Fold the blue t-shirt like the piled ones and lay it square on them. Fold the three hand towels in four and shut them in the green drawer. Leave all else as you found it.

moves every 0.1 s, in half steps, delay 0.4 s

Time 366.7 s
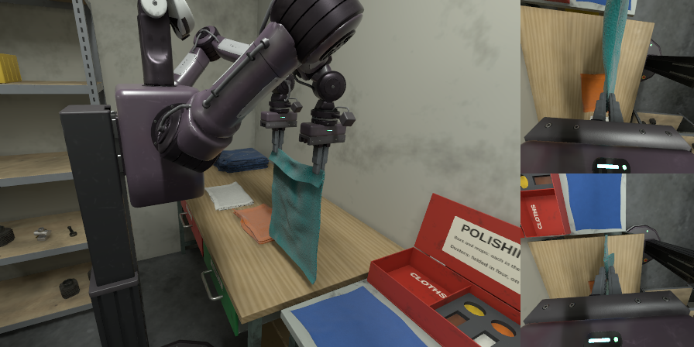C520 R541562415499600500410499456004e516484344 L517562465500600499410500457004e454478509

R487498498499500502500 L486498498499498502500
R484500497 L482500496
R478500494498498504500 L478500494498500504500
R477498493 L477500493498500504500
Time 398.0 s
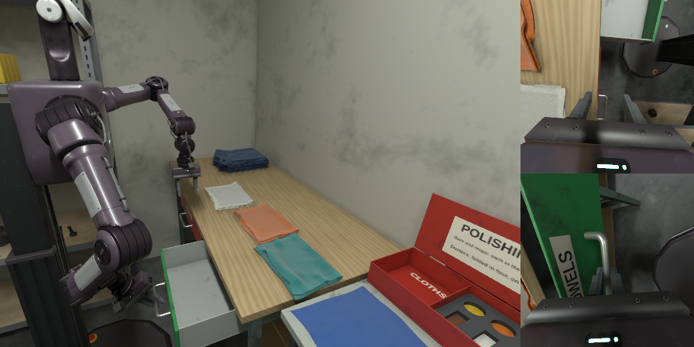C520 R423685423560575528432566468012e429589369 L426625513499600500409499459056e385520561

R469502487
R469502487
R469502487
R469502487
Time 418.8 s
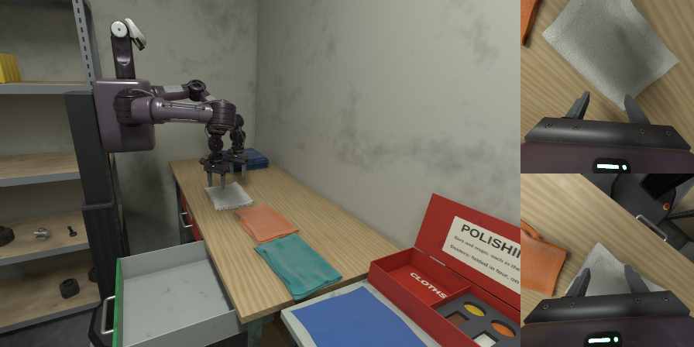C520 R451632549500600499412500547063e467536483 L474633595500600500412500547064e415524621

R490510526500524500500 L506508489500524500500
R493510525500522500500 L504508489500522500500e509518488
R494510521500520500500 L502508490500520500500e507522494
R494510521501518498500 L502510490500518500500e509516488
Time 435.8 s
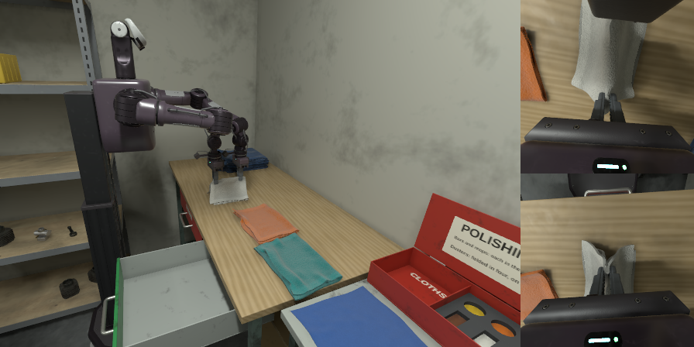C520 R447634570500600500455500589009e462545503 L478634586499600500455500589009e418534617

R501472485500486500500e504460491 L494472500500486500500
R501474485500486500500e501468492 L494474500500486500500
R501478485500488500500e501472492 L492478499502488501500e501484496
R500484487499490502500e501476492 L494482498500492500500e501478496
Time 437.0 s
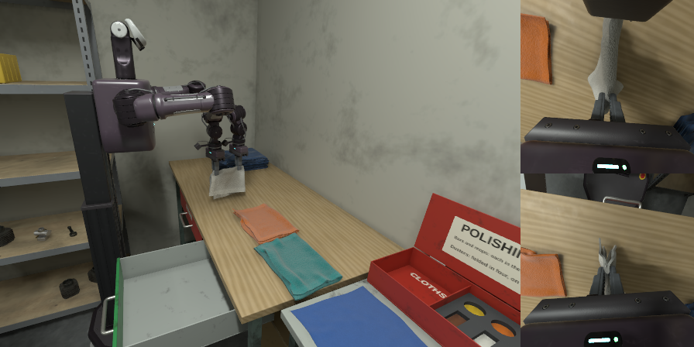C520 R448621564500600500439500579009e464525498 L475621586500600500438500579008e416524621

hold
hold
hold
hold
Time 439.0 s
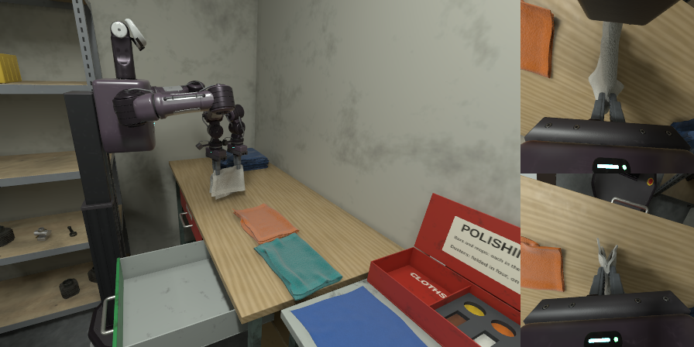C520 R450620562501600499428502570009e465523497 L474620587501600499428502570008e414524624

R513492483496468499500 L487492501499470497500e493490508
R514494486498470499500 L485492499497470497500e494484504
R514494486499470497500 L485494499499470497500e493492508
R515496484498470495500 L486496497500470496500
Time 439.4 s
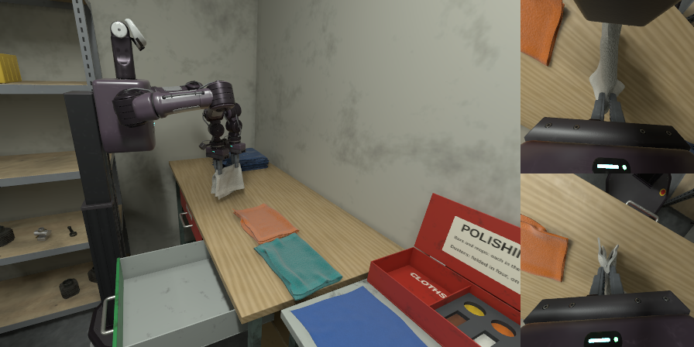C520 R453618559504600498416504553009e465521494 L471618588504600498416504554008e411525628

R516496485498470495500 L487496495500470496500
R516496487500468494500e497484490 L486496497500468494500
R517496489500468494500 L487496495500468494500
R517498489500468494500 L485498494500470494500
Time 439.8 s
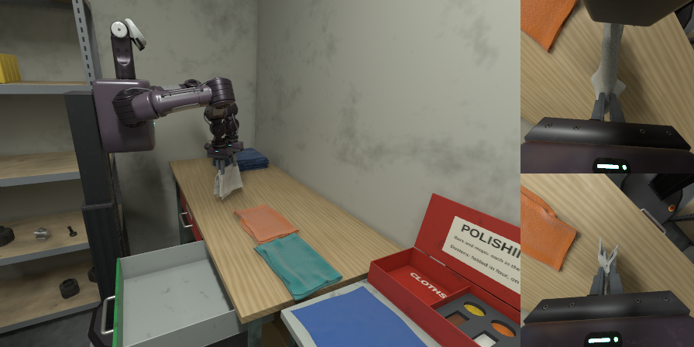C520 R457617556506600498406507533009e465518492 L468617588506600498406507533008e408523631

R519498490500468494500 L483498494500470494500
R521498491500468494500 L482498491500468494500
R520496493500468494500 L482498491500468494500
R519496494500470494500 L484498492500470494500
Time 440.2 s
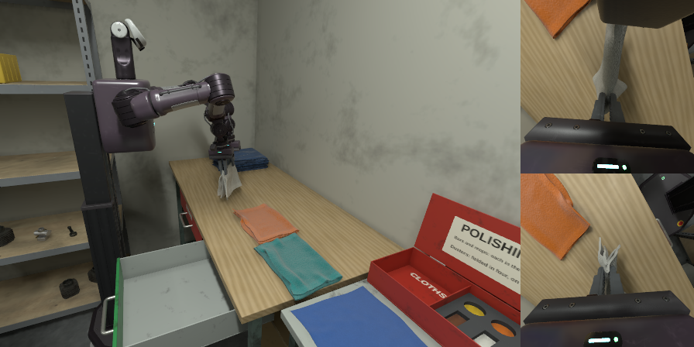C520 R461616554511599499401511510009e464515490 L466616587511599500401511511008e406524634

R519498494498472493500 L484496492500472494500
R517498496500474494500 L484498492500474494500e500496500
R512498496500478494500 L486498493500478496500e504492495
R510498495500482496500 L488498493500482496500e505490493
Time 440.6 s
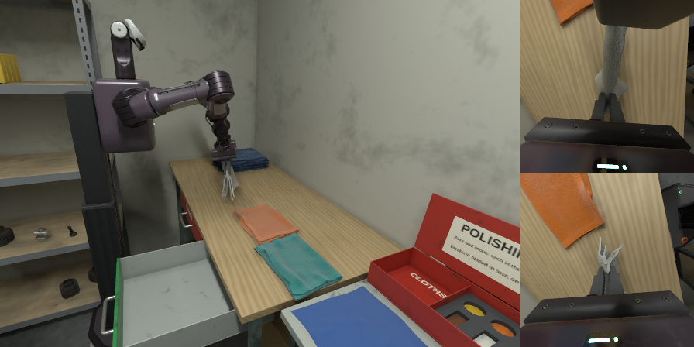C520 R466616552515599503402515487009e464513486 L462616586516599503402516488008e405526635

R508498496499488497500 L491498495501488498500e504492495
R505498498501492498500 L495498496501492498500e504492495
L496498499e505490493
hold
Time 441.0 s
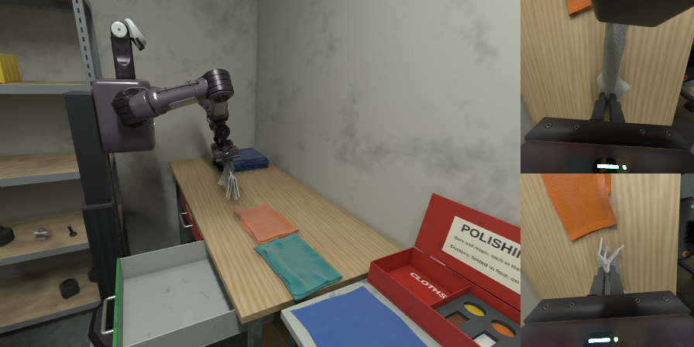C520 R469616551519598506407520470009e464511484 L460616584519598506406520471008e405525635

hold
hold
hold
hold
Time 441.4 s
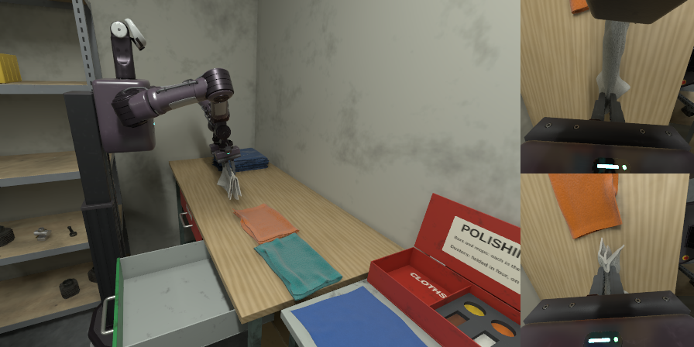C520 R471616551519598507408521466009e464511483 L459616583520598507408521466008e405523634

L497500501
hold
hold
hold
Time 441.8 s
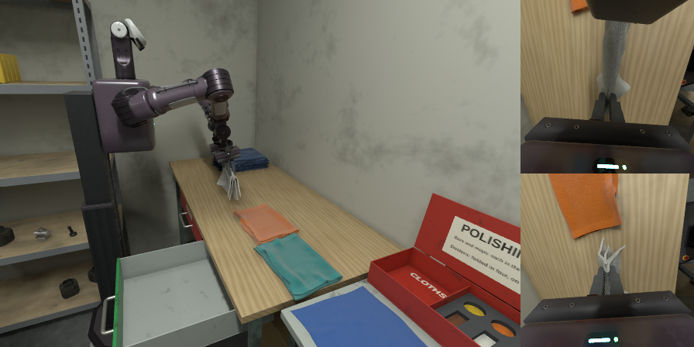C520 R471616551520598507408521466009e464511483 L459616584519598507408521466008e405523634

hold
B499499500
B496494501
B492486502
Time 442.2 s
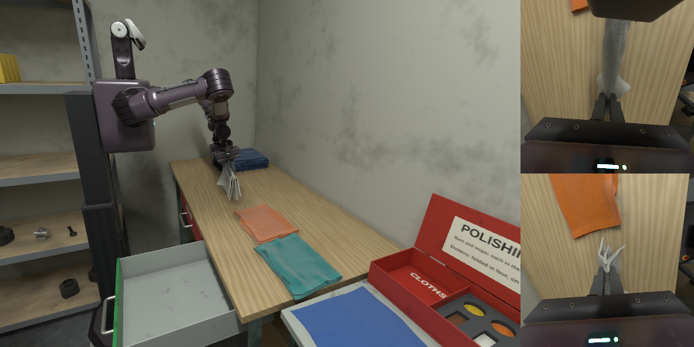C520 R471616551519598507408521466009e464511483 L459616584519598507408521466008e405523635

B488478503
B484471503
B480464504
B476458505
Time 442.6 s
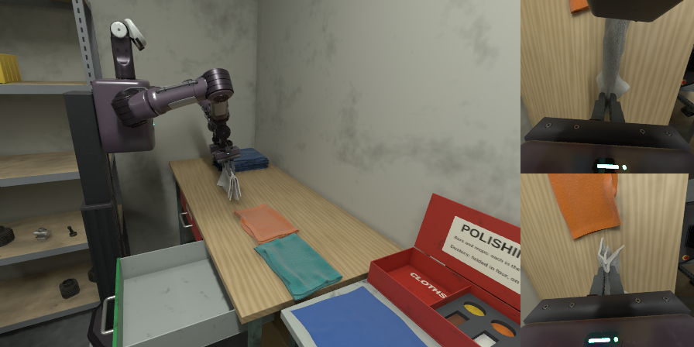C520 R470616551519598507408520466009e464511482 L458616583519598507408521466008e405523633

B473453506
B471449506
B469445507
B467443507
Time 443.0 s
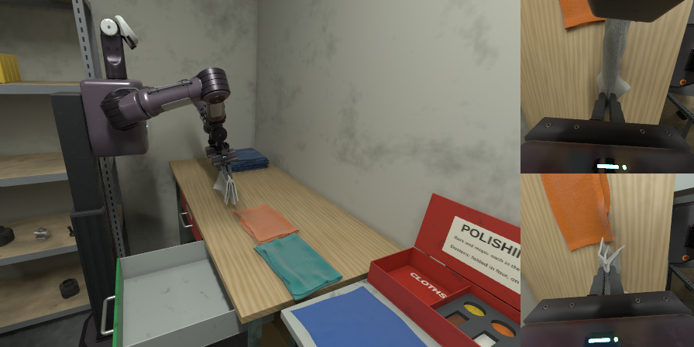C520 R468616536519598507409521465009e463511469 L456616568519598507409521465008e402523620

B466441507
B466440507
B467440508
B467441508
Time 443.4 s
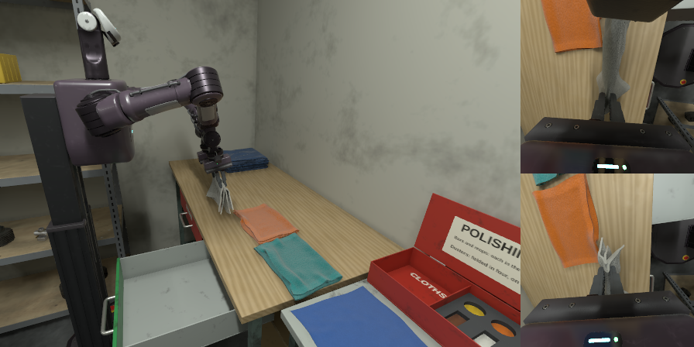C520 R464616512519598507409521463009e460511446 L451616544519598508409521463008e396523596

B468444507
B470447506
B472451506
B475456506
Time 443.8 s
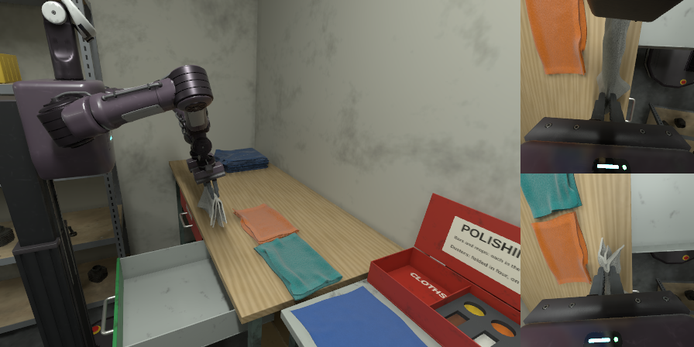C520 R460616484519598508410521461009e458511418 L446616515519598508410521461008e390523567

B478462505
B481468504
B485474503
B490482502
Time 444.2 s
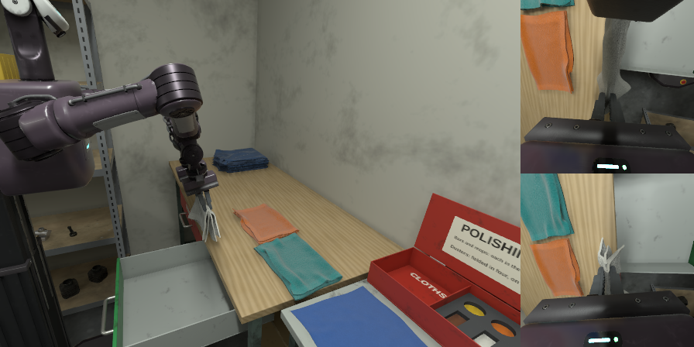C520 R457616459519598509411521459009e456511393 L443616491519598509411521460008e386523540

B494490501
hold
hold
hold
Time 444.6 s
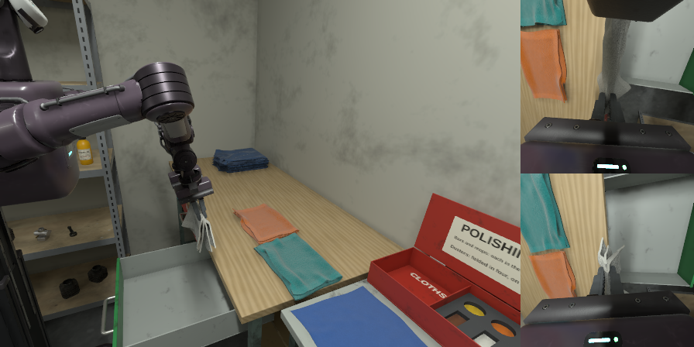C520 R456616445519598509412521458009e455511378 L441616477519598509411521459008e383523524

hold
hold
hold
hold
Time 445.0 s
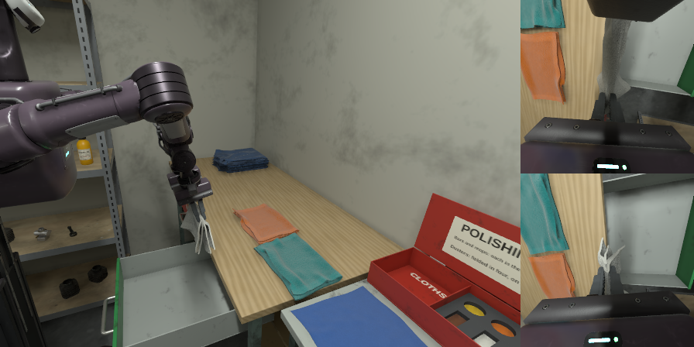C520 R455616445519598509412521458009e455511376 L441616476519598509411521458008e382523521

hold
hold
hold
hold
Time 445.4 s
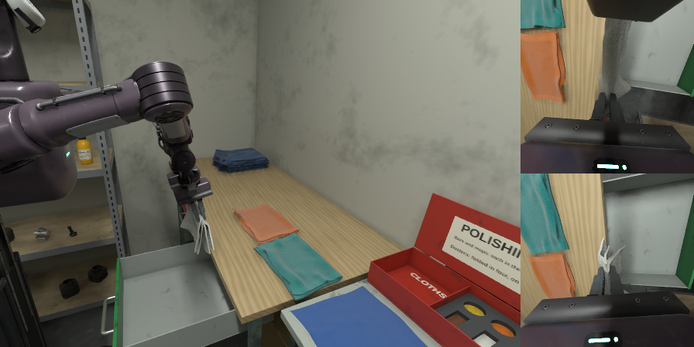C520 R455616444519598509412521458009e455511375 L441616475519598509411521459008e382523521

hold
hold
hold
hold
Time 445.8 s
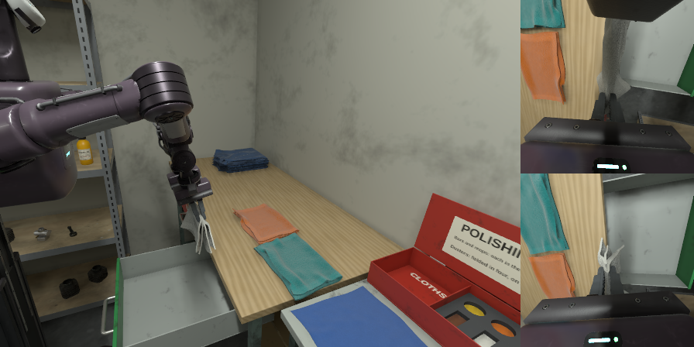C520 R455616444519598509412521458009e455511375 L441616475519598509411521458008e383523521

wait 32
R495500497 L495500497499500502500
R489502495499498502500 L489502495
R483504490497498505500 L483504490497498505500
R476506484496500509500 L476506486497498507500
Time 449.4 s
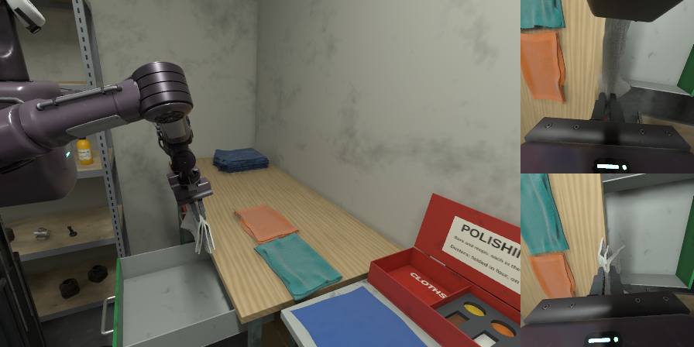C520 R455616444519598509412521458009e455511375 L441616475519598509411521458008e382523521

R469508481495500511500 L469508481495500511500
R462510477494500513500 L464510478494500513500
R458512473493500514500 L458512476495500515500
R456514472493500514500 L455512474495500515500e508494493
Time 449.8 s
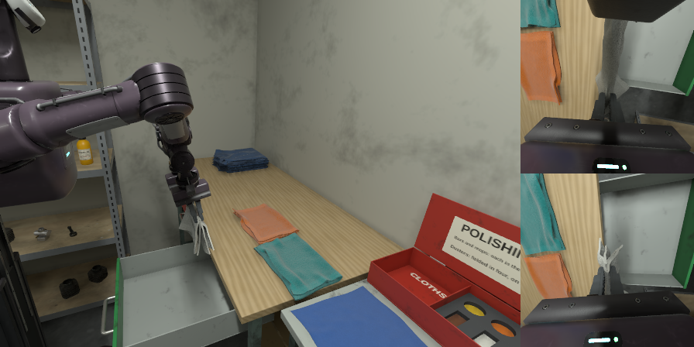C520 R453617443516598508411518458009e455511375 L438617474516598507411518458008e383523521

R455514474492500516500 L453512473493500514500e511488487
R453512473492500516500 L453510473492500516500e509496491
R452512470492500516500 L451512472492500516500e508508493
R452512470492500516500 L451512472494498517500
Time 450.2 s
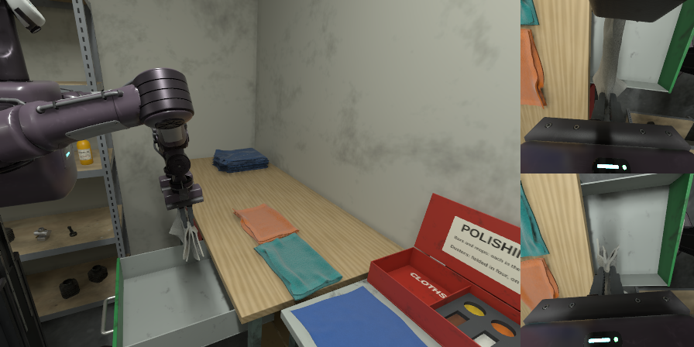C520 R445619438507600503410508458008e456513373 L430620469507600503410507458008e383526521

R451512472492500516500 L453512473494500517500
R451512472492500516500 L451510472492500516500e505502494
R451512472492500516500e502512496 L449510471492500516500e509492491
R450510469492500516500e502510496 L451510472493500514500e509500491
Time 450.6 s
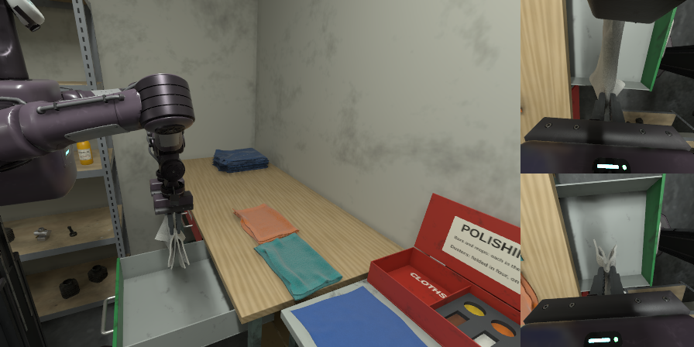C520 R435623432496600498410495458008e457516372 L421623463496600498410495458008e385524520

R450508469493500514500e504512495 L449510471493500514500
R449510469493500514500e503518495 L448510470492500516500
R448508470492500516500e504516495 L447508468492500516500
R447508468492500516500 L447508468492500516500
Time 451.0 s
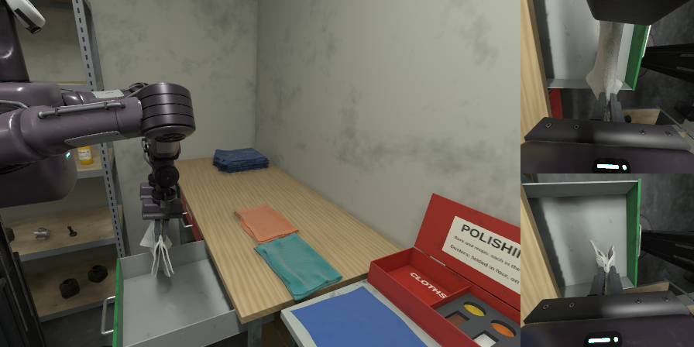C520 R425625426484598492411482458008e457519371 L411625457484598493411483458008e386525518

R447508468493500514500 L446506470495500515500
R445510467493500514500 L444508469494500517500
R448508470492500516500 L448508470492500516500
R448508470492500516500 L449510471493500514500
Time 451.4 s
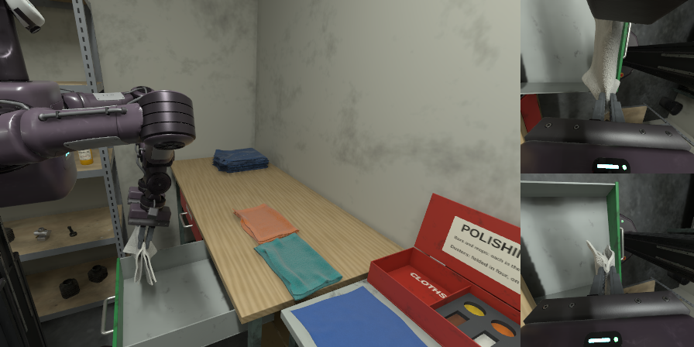C520 R414627419473596487413470460008e458522370 L400627450473596487413471459008e387528518

R451510472493500514500 L450510474493500514500
R453512473493500514500e502520501 L452510475493500514500
R454512476493500514500e501520503 L454512476493502514500
R456514477495500511500e501522503 L454514476494502513500
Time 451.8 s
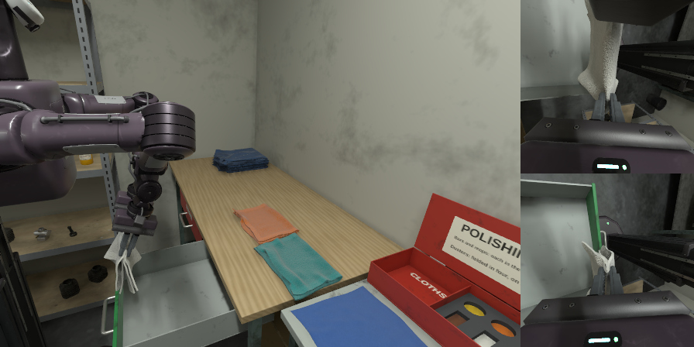C520 R403630412463591483417459461008e459527369 L388630443463591483417459461008e388534517

R456516477496500509500e498528504 L455516478496500509500
R455520478497500507500e498530504 L455520478497500505500
R460526481497500505500e497530505 L460526481497500505500
R466528484497500505500e497528505 L467528486497500507500e496534494
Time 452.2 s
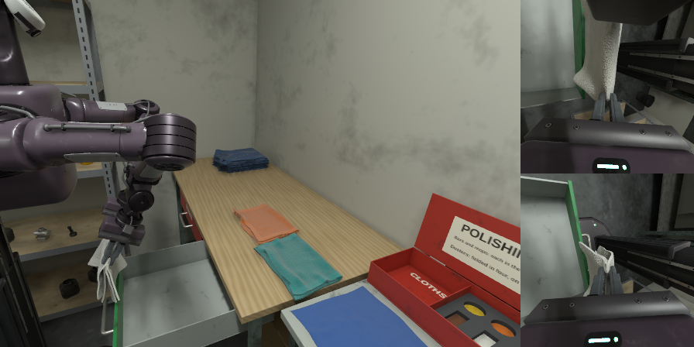C520 R393633407454586478422449464008e459532369 L379633438454586479422449464008e388541516

R479526492497500505500e497522505 L479526492e496530494
R492526498e498518504 L490528497498500504500
R498528499499500502500e497516505 L499528502
R502530501e497516505 L502528501
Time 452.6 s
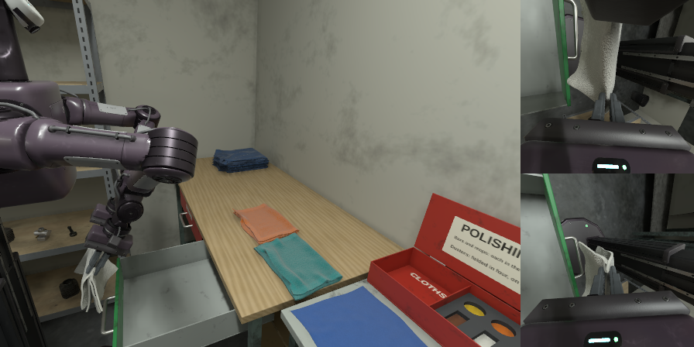C520 R384637402450583477424445465008e458539370 L370637433450583477424445465008e389546514

R505528503e498514504 L505528503
R507524503e497512505 L506524505
R513518506e499502506 L512518508
R520514510 L520514510
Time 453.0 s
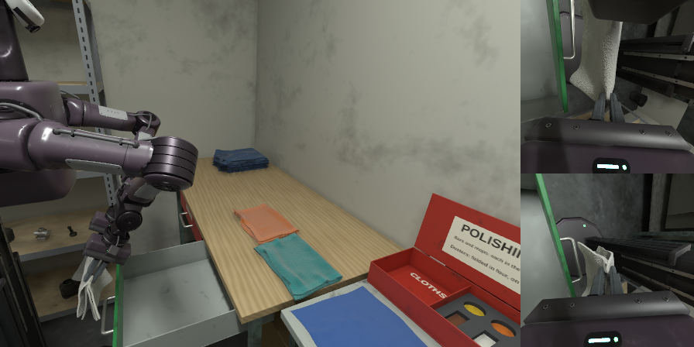C520 R383644402448582476425443466008e458544371 L369644433448582476425443466008e388552513

R527512513 L527512513
R532510516 L532510516
R534508516e499506497 L532508517
R532508516e498514490 L532508517
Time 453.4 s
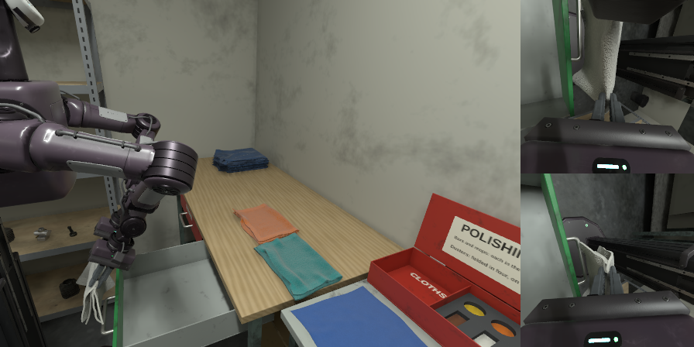C520 R385649403449582476425443466008e457546373 L371649434448582476425443466008e389554511

R527510513500500500500e498510499 L531510515501500498500
R527510513501500498500 L527510513
R525508512 L523508513501500498500
R523506511501500498500 L523506513
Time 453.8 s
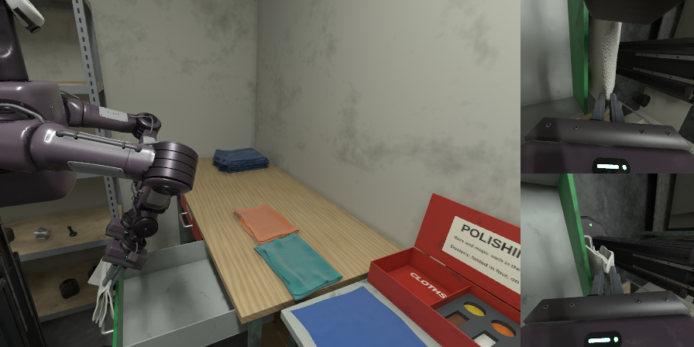C520 R393651407448582476425443466008e457547373 L378651438448582476425443466008e389553511

R520504510501500498500 L520506510501500498500
R516504508 L514504507
R509504504501500498500 L511502505
R505502503 L505502503501500498500
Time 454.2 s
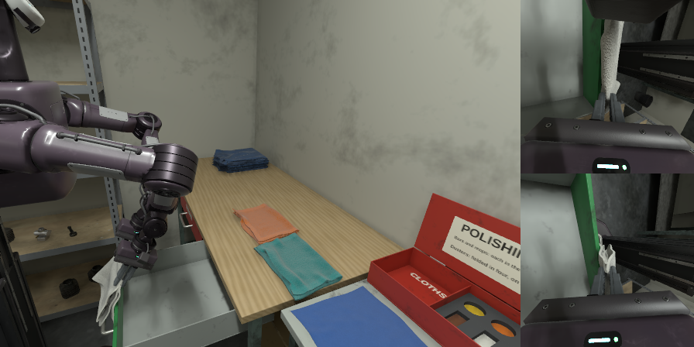C520 R399654410449583477425444465008e457548373 L384653441450583476425444465008e390552510

L502500501
hold
hold
hold
